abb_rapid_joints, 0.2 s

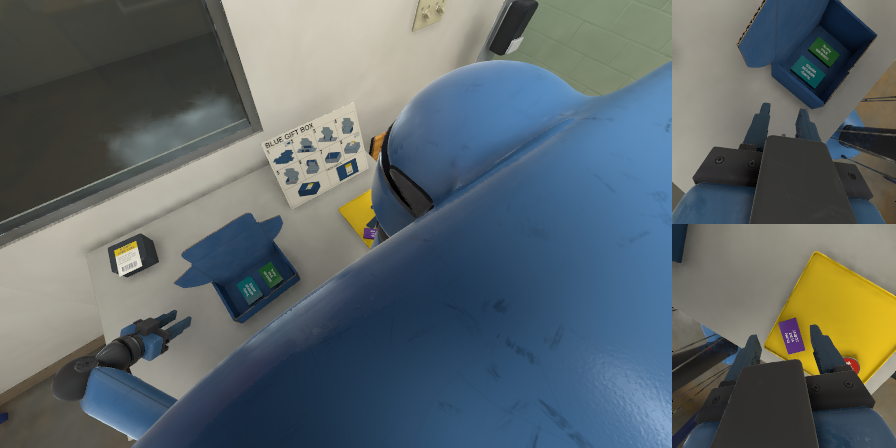R joints 69 -4 107 21 -109 -87, 262 -474 144, 27 23 -94, 43 -90 -9, 71. L joints 14 -1 107 37 -100 -75, 459 174 190, 20 -56 -80, -94 -34 1, 39. Torso joints 795. Base. Head -49 62. Camera 72 -49 922, 31 -35 -88, -75 -66 0
T_ROB_R: MoveAbsJ [68.5,-3.6,107.1,20.8,-109.1,-87.4], vmax, fine, tool0;
T_ROB_R: g_MoveTo 71.2;
T_ROB_L: MoveAbsJ [14.2,-1.2,107.5,37.2,-99.8,-75.2], vmax, fine, tool0;
T_ROB_L: g_MoveTo 38.8;
Set_torso [795.1];
Set_base [0.0,0.0,0.0];
Set_head [-49.0,62.0];

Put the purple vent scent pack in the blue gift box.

T_ROB_R: MoveAbsJ [76.6,-2.8,101.4,21.0,-106.4,-101.3], vmax, fine, tool0;
Set_base [0.0,-0.1,0.0];
Set_head [-48.8,62.0];
